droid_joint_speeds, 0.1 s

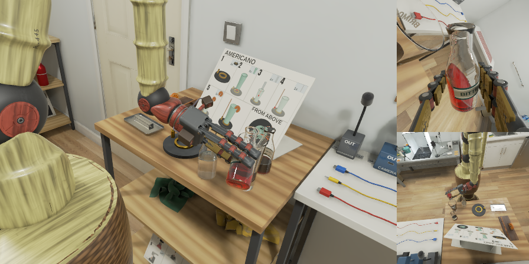R joints -2 21 30 127 -95 72 -65, 403 -249 157, 13 -94 -31, -40 -34 85, 54. Torso joints 256. Base. Camera -89 -466 535, 70 51 -50, 61 -79 6

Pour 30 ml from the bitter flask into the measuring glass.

[-0.19, -0.10, 0.16, 0.00, 0.16, 0.01, 0.82, 0.66, 0.000, 0.000, 0.000, 0.00]
